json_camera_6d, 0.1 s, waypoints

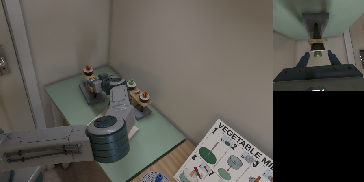R -196 -51 1057, -57 -19 80, -81 31 -50, 64. Base. Camera 820, 13 -74 -66
{"arm": {"position": [-0.196, -0.051, 1.057], "rotation": [0.153, 0.932, 0.328, -0.809, 0.309, -0.500], "gripper": 0.064}, "base": [0.000, 0.000, 0.000]}

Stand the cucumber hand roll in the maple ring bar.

{"arm": {"position": [-0.202, -0.065, 1.000], "rotation": [0.296, 0.953, 0.070, -0.874, 0.300, -0.382], "gripper": 0.064}, "base": [0.001, 0.000, 0.000]}
